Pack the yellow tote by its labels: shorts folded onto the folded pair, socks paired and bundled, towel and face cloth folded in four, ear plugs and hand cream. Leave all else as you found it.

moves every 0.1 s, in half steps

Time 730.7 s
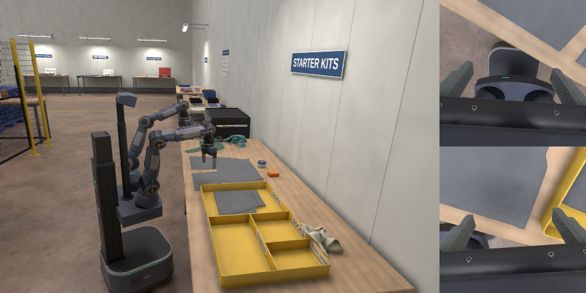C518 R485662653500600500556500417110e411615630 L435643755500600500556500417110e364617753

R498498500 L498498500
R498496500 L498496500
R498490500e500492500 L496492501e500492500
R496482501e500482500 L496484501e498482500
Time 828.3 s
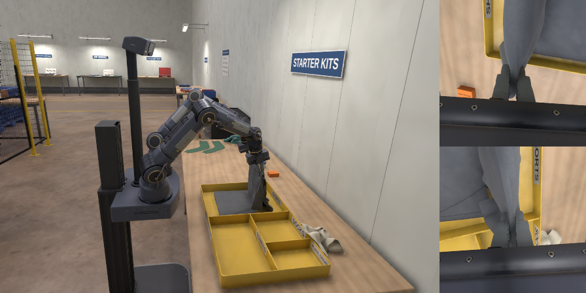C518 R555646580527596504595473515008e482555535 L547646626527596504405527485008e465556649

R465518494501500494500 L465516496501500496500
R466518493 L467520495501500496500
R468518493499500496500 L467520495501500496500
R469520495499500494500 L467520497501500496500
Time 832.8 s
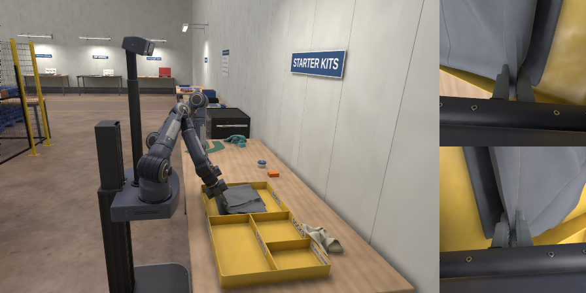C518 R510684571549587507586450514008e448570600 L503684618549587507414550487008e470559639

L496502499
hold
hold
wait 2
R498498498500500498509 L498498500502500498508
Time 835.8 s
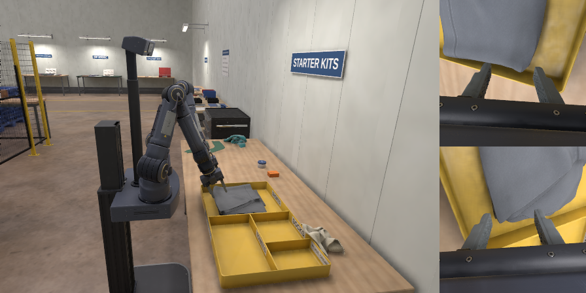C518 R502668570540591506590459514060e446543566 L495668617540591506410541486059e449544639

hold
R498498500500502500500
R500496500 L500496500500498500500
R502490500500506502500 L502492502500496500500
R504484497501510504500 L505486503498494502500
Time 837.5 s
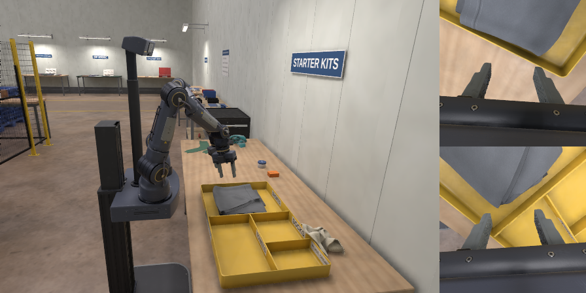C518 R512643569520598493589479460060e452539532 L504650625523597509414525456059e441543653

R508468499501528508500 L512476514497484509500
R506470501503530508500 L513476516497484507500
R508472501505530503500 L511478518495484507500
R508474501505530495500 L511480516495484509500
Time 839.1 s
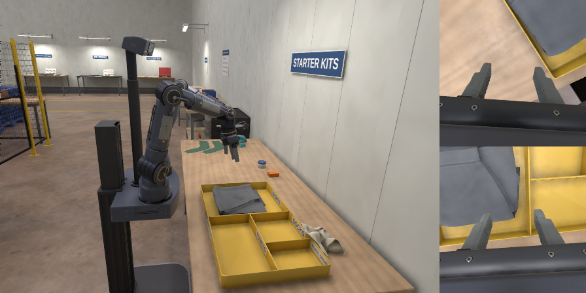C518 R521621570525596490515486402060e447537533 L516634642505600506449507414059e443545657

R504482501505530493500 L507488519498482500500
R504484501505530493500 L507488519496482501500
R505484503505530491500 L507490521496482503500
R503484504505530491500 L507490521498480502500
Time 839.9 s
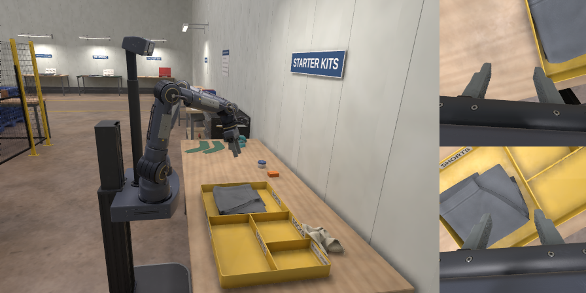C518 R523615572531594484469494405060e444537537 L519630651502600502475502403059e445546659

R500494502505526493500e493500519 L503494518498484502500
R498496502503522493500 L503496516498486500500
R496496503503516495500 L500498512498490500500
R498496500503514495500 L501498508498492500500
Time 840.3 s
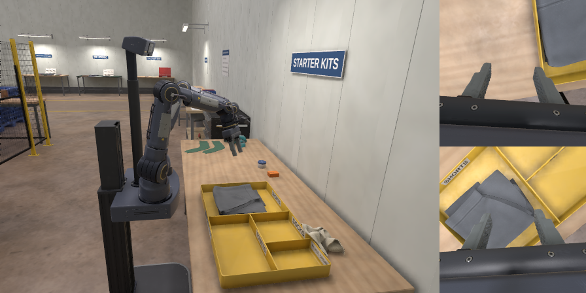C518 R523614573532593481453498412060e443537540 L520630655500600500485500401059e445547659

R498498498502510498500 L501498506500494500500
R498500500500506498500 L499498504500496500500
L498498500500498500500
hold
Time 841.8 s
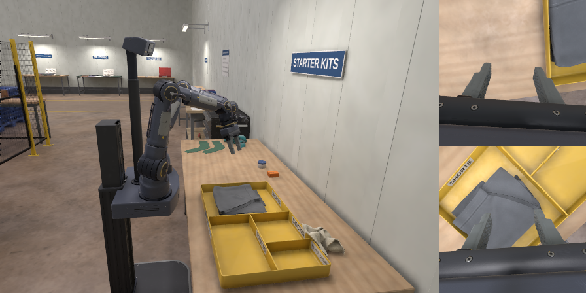C518 R522614580532593480448500414060e441537549 L519630663500600500489500401059e444547667

B499532500
B499537500
B498542500
B498546500
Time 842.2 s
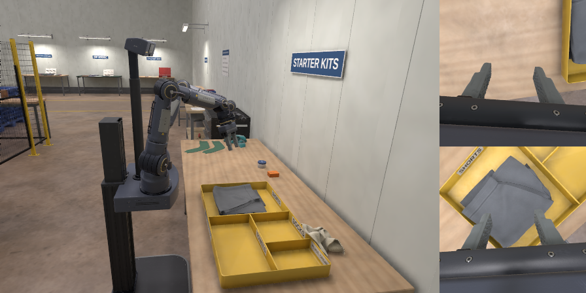C518 R519614593532593480448500414060e438537564 L517630676500600500489500401059e441547683

B498550500
B498552500
B498556499
B498559499
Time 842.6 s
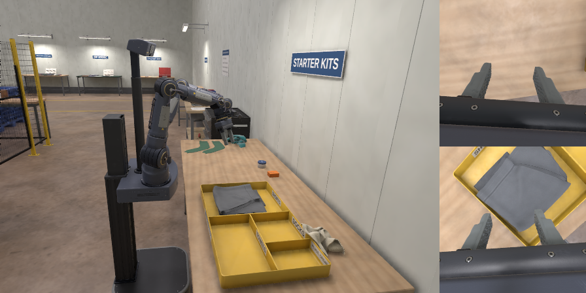C518 R514614619532593480448500414060e434537587 L511630702500600500489500401059e437547706

B497562500
B497564500
B498567500
B498568500
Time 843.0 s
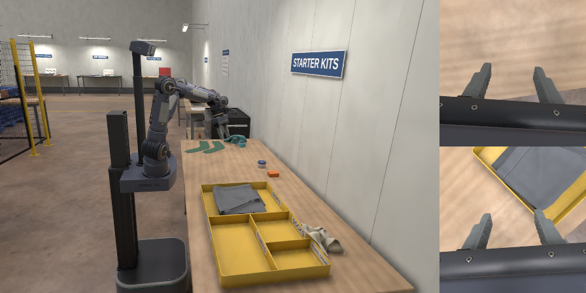C518 R509614647532593480448500414060e428537615 L506630730500600500489500401059e431547734

B497570500
B497573500
B497572500
B497574500
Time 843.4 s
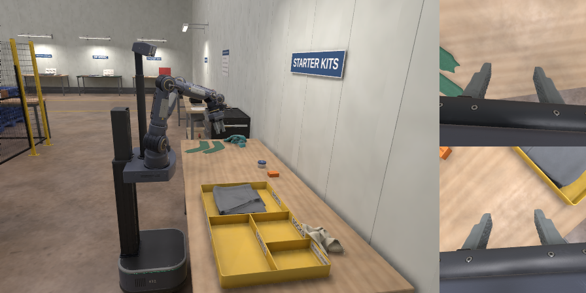C518 R503614678532593480448500414060e422537646 L500630761500600500489500401059e425547765

B497575499
B497573500
B497573500
B497573500
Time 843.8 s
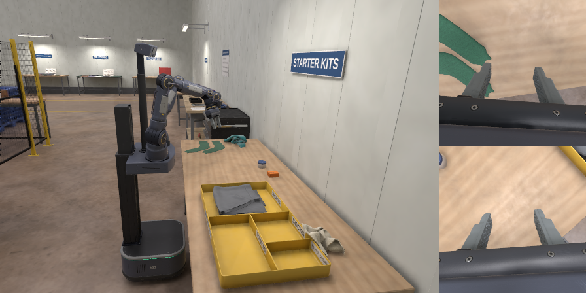C518 R496614710532593480448500415060e416537678 L494630793500600500489500401059e419547797

B497570500
B497568500
B498568499
B498565499
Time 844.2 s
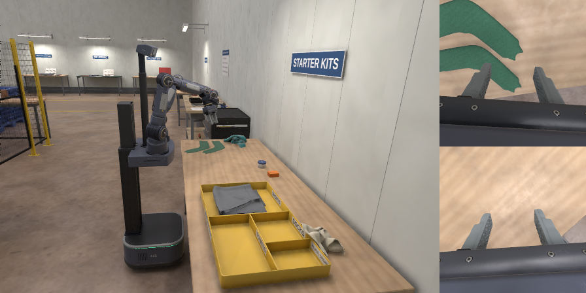C518 R490614740532593480448500415060e410537709 L488630823500600500489500401059e413547827

B498561500
B497561500
B497557500
B498552500
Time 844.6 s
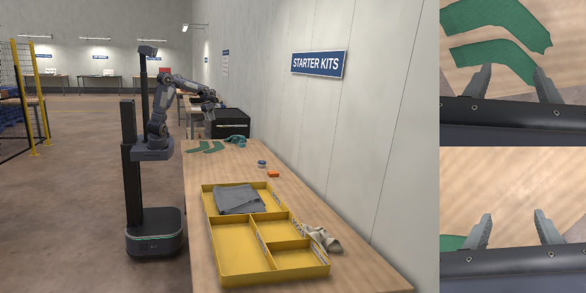C518 R485614767532592480448500415060e404537735 L482630850500600500488500401059e408547853

B499548500
B498545500
B498541500
B499537500
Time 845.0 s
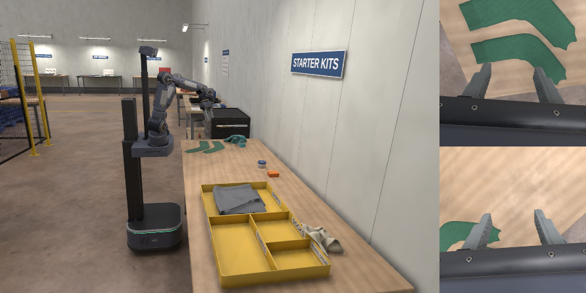C518 R481614786532592480448499415060e401537754 L479630869500600500489500401059e404547873

B499533500
B499527500
B499523500
B499518500
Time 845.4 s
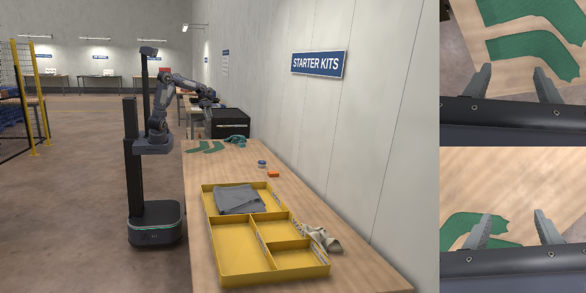C518 R479614798532592480448500415060e398537767 L477630881500600500489500401059e402547885

B499512500
B500507500
hold
hold
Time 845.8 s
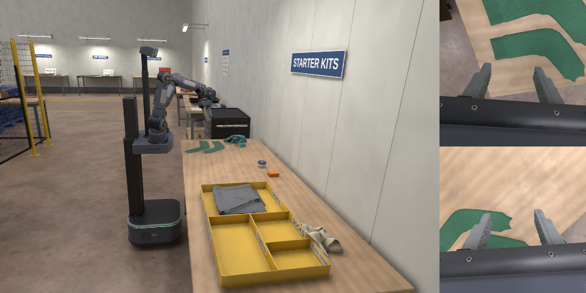C518 R478614802532592480448500415060e398537770 L476630885500600500489500401059e401547889

hold
hold
R498500500
R498506502 L502504500500498500500
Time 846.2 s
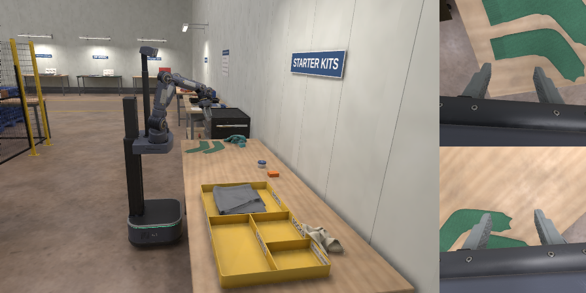C518 R478614802532592480448500415060e398537770 L476630885500600500489500401059e401547889

R499516504502502502500 L507512503
R500530512503504506500 L513522508500494500500
R499546518505504507500 L520532511500490500500
R500558522505504507500 L524544512500488500500
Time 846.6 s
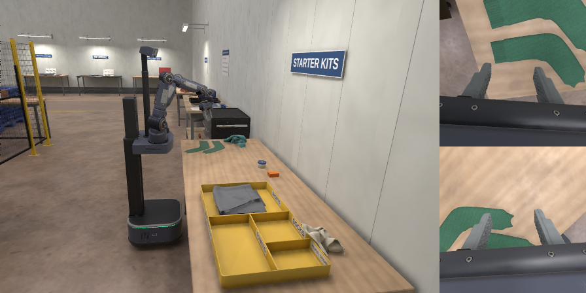C518 R479621805529594481446500416060e401538774 L479635887500600500493500400059e406549889

R500564524507506507500 L524550512500488500500
R498568527508506509500 L527552514500488498500
R498568525508506509500 L524550512500486498500
R498568525507506507500 L522552511500486500500
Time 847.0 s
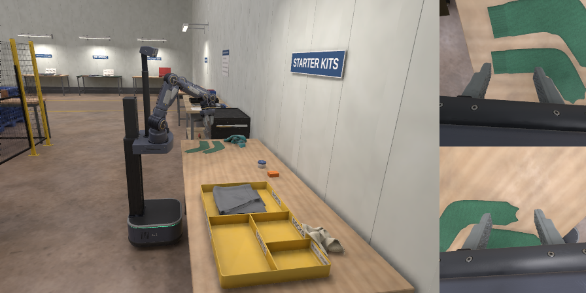C518 R479636810522596485442500418060e408541782 L485647890500600499503499400059e414555889

R498568523507506507500 L522552509502488500500
R497568521508506509500 L520552509502488500500
R497568521508506509500 L517552507500486498500
R497568521508506509500 L515554506500486498500
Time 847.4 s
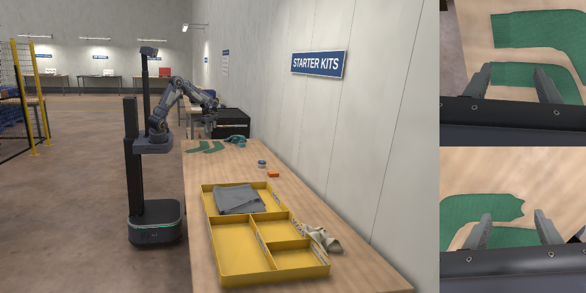C518 R479651816515598489438500421060e416547789 L490659892500600500513500401059e422561889

R497568521508506509500 L513556506500486500500
R497570519508506509500 L513556504500488500500
R497568519507504507500 L512554502500488500500
R495570517507504507500 L510556500
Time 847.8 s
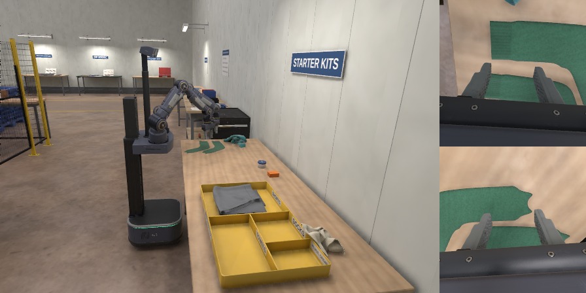C518 R479667820508599493435500424060e425554795 L493672893499600500523500403059e429569889

R495568517507504507500 L508554501
R496568515505502505500 L506556499
R496568513505500505500 L506556499
R496562511507502505500 L504550499
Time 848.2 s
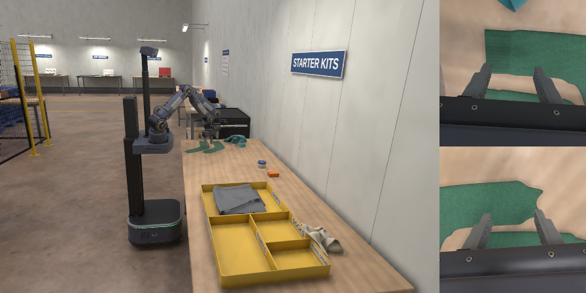C518 R478683824503600497434499425060e434564799 L495685893499600500524500403059e434577889

R495552509505502503500 L502544500
R497536507503500504500 L500530500
R497520505502500502500 L498516498
R498508500 L500506498
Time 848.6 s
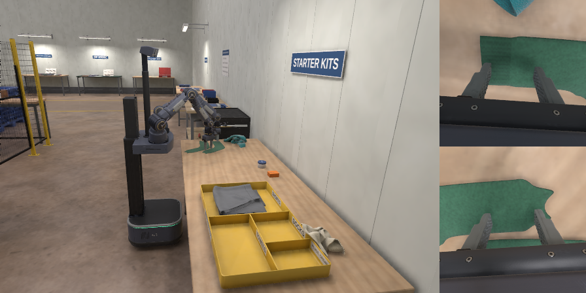C518 R478692826500600499433500426060e439569801 L496692893499600500524500403059e437581889

R498502498
hold
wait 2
R498504498 L498502498
R498510498 L498508498
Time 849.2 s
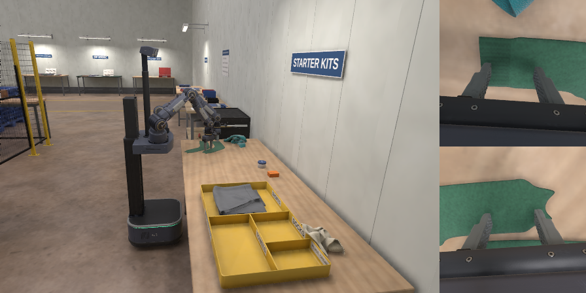C518 R478693826500600500433500426060e439570801 L496693893500600500524500403059e437582889

R500512498 L498514498
R500512498 L498514498
R498512498 L498512498
R498512500 L498510498
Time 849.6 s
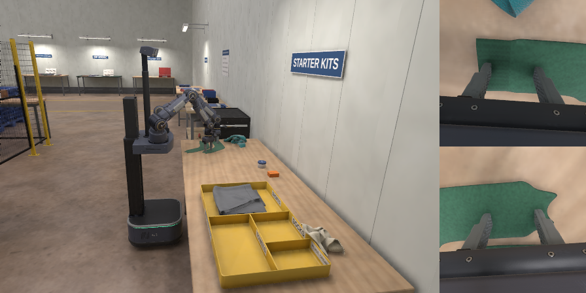C518 R478696826500600500433500426060e440572802 L496696893499600500524500403059e438584889

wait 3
R500502498
hold
R498502498
hold
hold
R500502498500500500492 L498500498500500500492
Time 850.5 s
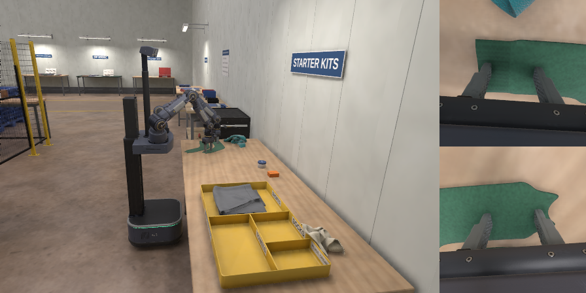C518 R478697826500600500433500426060e440573802 L496696893500600500524500403059e438584889

hold
hold
hold
hold
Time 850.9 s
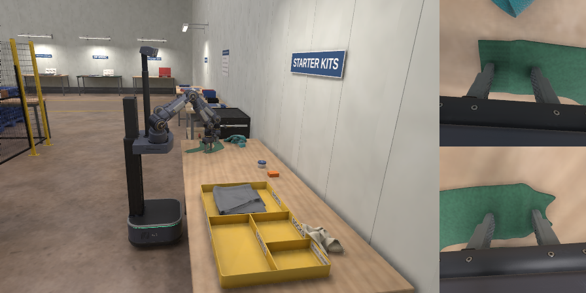C518 R478697826500600500433500426052e441573802 L496696893500600500524500403052e438584889

hold
R498502498500500500495 L500500498500500500495
R500502500 L499500496
R502502502500500500493 L499500492500500498494
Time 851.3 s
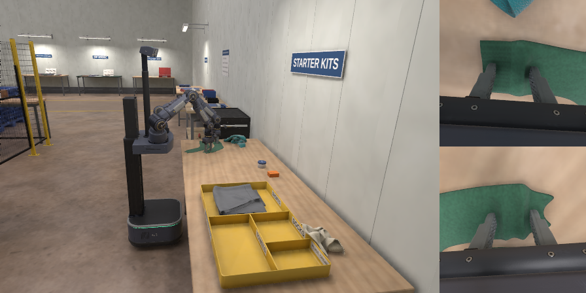C518 R478697826500600500433500426047e441573802 L496696893499600500524500403047e438585889

R503502504 L501500492
R503502504500500500495 L501500492500500500494
R503502504 L500500490
R503502504500500500493 L500500490500500500494
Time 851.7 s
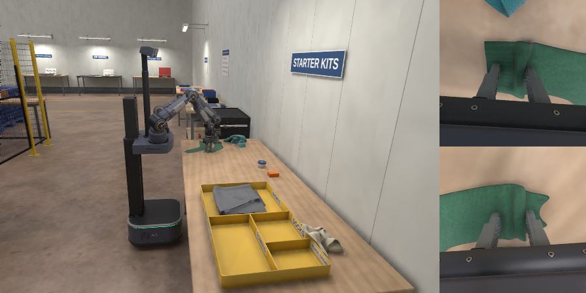C518 R479697827500600500433500426030e441574803 L496696891500600500524500403030e439584888

R503502504 L499500492
R503502504500500500495 L499500492500500500494
R503502504 L500500490
R502502502500500500494 L501500492500500500494
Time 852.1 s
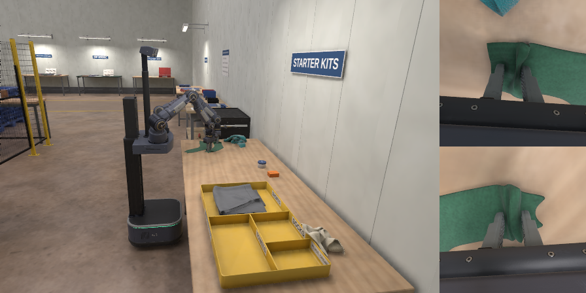C518 R480697829500600500433500426019e441574803 L497696890500600500524500403018e439584888

R503502504 L501500492
R503502504500500500494 L499500492500500500494
R503502504 L498500490
R503502504500500500494 L499500492500500500494
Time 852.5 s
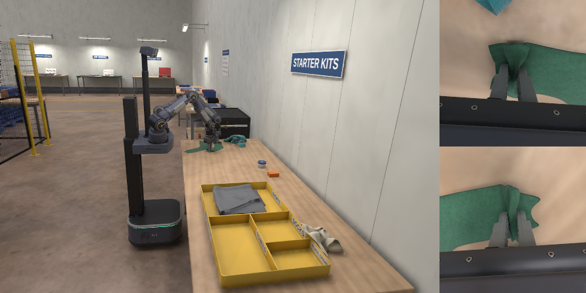C518 R481697830500600500433500426007e441575804 L497696889500600500524500403006e439584887

R503502504500500500494 L501500492500500500494
R503502504 L501500492
R503502506 L500500490
R503502504 L501500492
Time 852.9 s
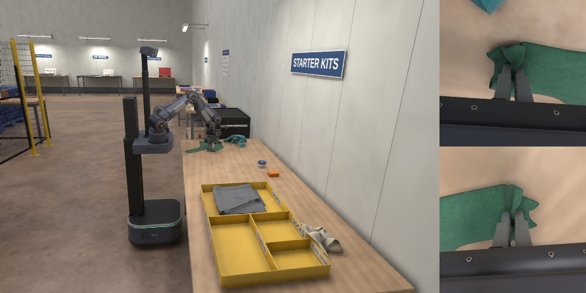C518 R482697831500600500433500426006e441576804 L497696887500600500524500403005e440584886

R500502502500500500490
L499500496
hold
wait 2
R498500498 L500498498
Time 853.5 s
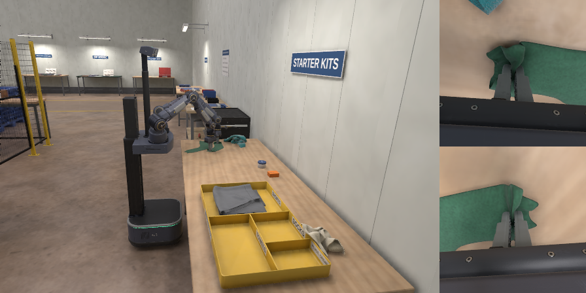C518 R482697831500600500433500426005e441576804 L497696887500600500524500403005e440585886

R498494498 L500492498
R498486498 L498484498
R496476499 L496476499
R494466499 L496468499
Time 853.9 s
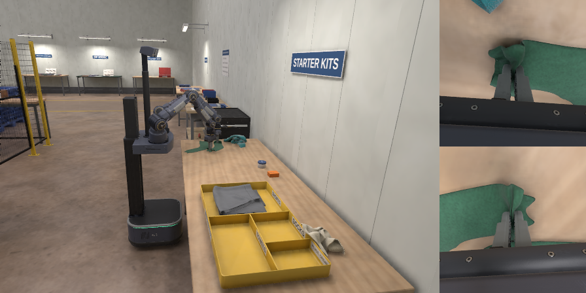C518 R482693831500600500433500426005e440574804 L497693887500600500524500403005e439582886

R494462499500502500500 L494462499
R491462497 L491462497
R488466498 L489466498
R486472498 L488472498
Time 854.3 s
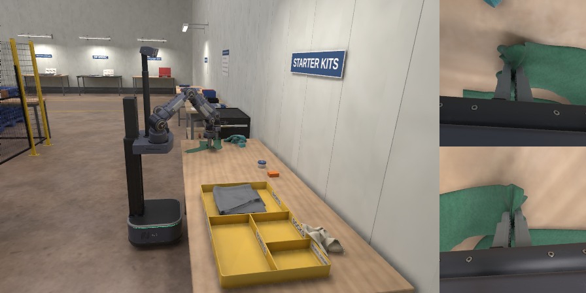C518 R480685831500600500432500426005e437568802 L496685887500600500524500403005e435577886

R486480498 L488478498500502500500
R484488499500502502500 L486488498
R478492500 L481494497500502500500
R469494499500502500500 L473496498500504500500
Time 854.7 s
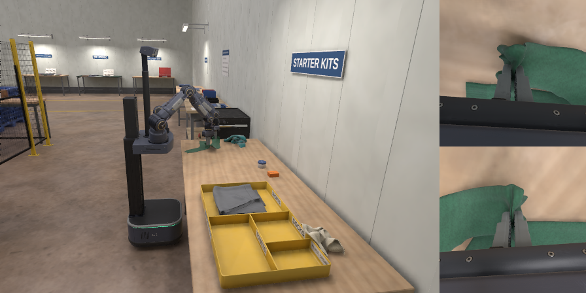C518 R477683831500600500432500427005e434565801 L493683886500600500522500403005e433573886

R461496498500504500500 L469494497
R457496499500504500500 L463496498500502500500
R453496499 L461496496500502500500
R451498500500502500500 L459496497500504500500
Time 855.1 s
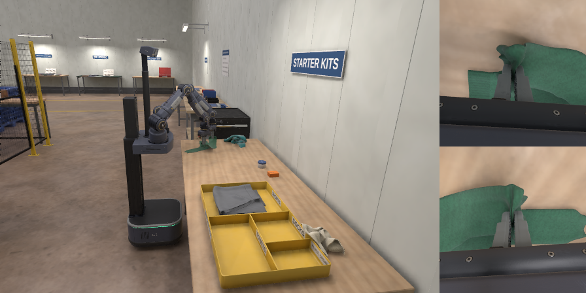C518 R467682831500600500430500429005e429561802 L484683886500600499520499402005e429569887

R447498500500504500500 L457496495
R449498500500504500500 L457498497500502500500
R449498498500504500500 L457498497500504500500
R453498497 L461496496
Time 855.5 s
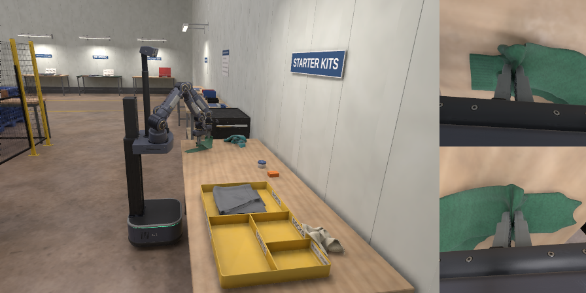C518 R456682831500600500428500431005e423558804 L475682886500600499517499401005e425564888

R457498499500502500500 L463498496500504502500
R465498498 L469498497
R469500499500504500500 L473500496500502500500
R473508498 L477508496
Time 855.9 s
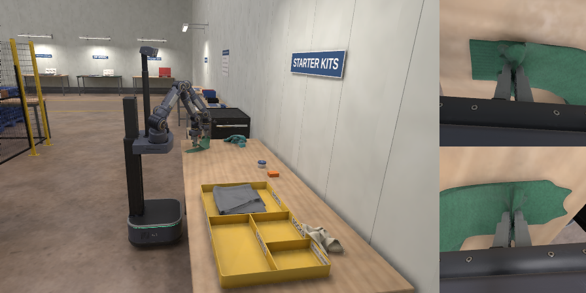C518 R448682831500600500427500432005e419556805 L469683885500600499515499401005e422561888

R477520498 L479518497502502500500
R482528499500502502500 L482528499
R484530499 L486530498500502500500
R488528498 L488528498
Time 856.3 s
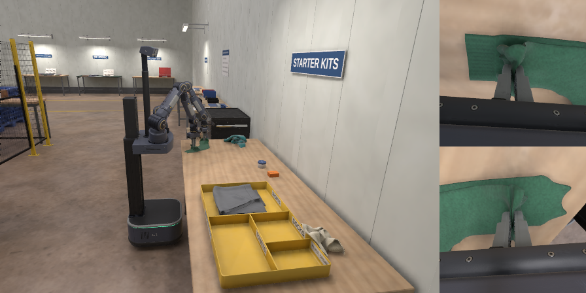C518 R445689831499600500426499433005e420559808 L465689885500600500514500401005e424563888

R489524498 L491524497
R493516497 L494516499
R495510497500502498500 L496508499
L498502498
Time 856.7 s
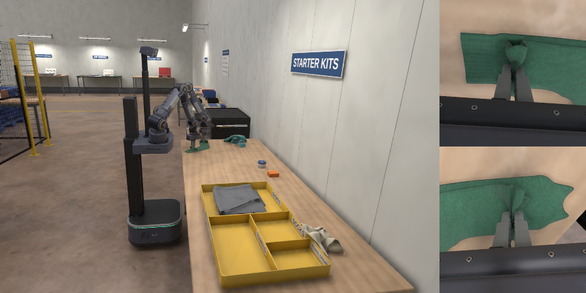C518 R444692831500600500425500433005e421561811 L465692885500600500514500401005e426565888

hold
hold
hold
hold
L500498498
hold
R498500498
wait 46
R500500498500500500510 L500500498500500500504
R499500496500500500504 L502500500
